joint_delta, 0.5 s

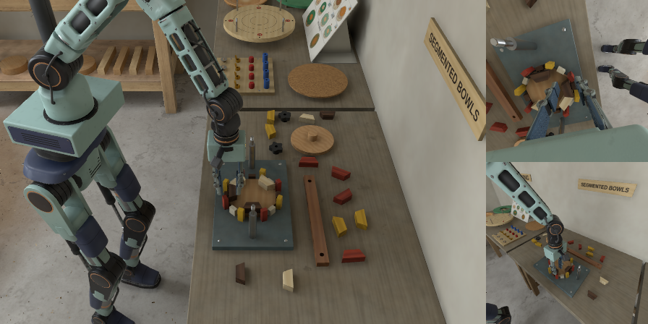R joints -7 39 -14 108 16 34 57, 504 -30 104, 1 0 -100, -96 -28 -1, 39. Torso joints 440. Base. Camera 802 -863 1042, -21 69 -69, 96 29 0

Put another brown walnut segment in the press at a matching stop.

R630553499381493566390500
